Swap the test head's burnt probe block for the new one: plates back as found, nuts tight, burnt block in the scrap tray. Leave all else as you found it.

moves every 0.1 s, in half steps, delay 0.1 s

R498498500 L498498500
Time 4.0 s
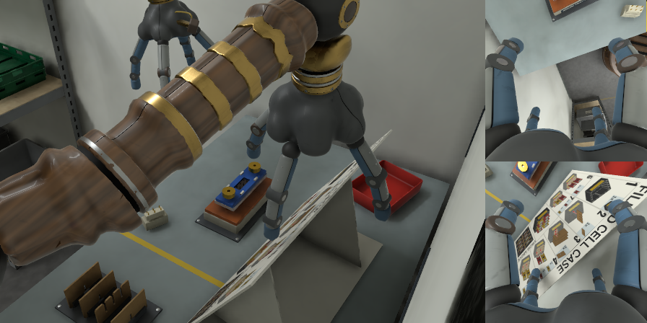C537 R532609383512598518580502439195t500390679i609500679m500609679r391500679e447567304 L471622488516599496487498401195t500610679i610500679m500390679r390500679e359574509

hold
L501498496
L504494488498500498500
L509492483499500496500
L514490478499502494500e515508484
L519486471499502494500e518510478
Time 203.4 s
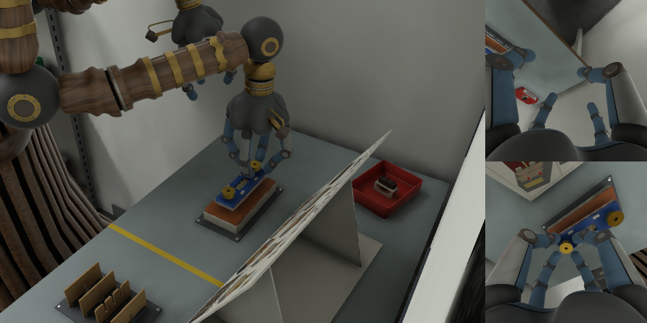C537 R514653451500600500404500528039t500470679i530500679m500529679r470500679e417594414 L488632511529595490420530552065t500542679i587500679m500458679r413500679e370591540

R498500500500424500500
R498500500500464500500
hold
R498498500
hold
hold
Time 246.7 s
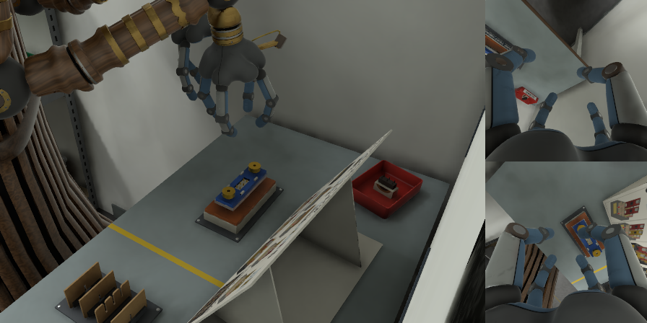C537 R504629461515599506466511407070t500455679i545500679m500545679r456500679e403593419 L488632511529595490420530552065t500542679i587500679m500458679r413500679e370591540

hold
hold
hold
hold
hold
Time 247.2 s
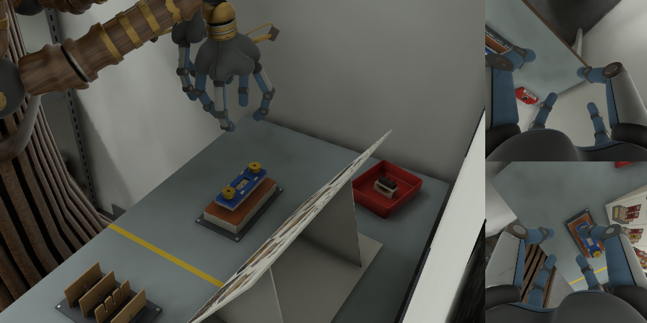C537 R503628463516598507471512405070t500455679i545500679m500545679r456500679e402592418 L488632511529595490420530552065t500542679i587500679m500458679r413500679e370591540

hold
hold
hold
hold
hold
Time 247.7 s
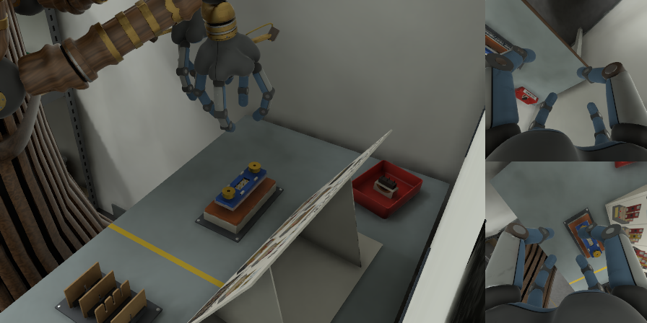C537 R503628463516598507471512405070t500455679i545500679m500545679r456500679e402592418 L488632511529595490420530552065t500542679i587500679m500458679r413500679e370591540

hold
hold
hold
hold
hold
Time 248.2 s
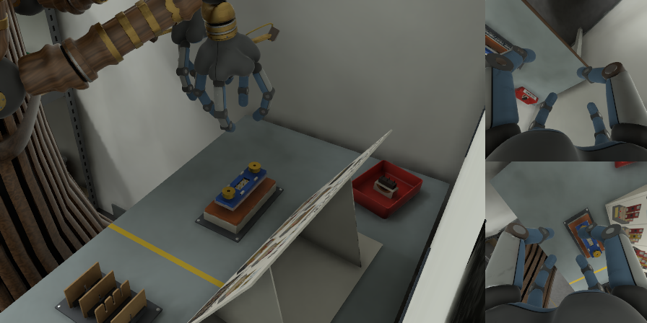C537 R503628463516598507471512405070t500455679i545500679m500545679r456500679e402592418 L488632511529595490420530552065t500542679i587500679m500458679r413500679e370591540

done
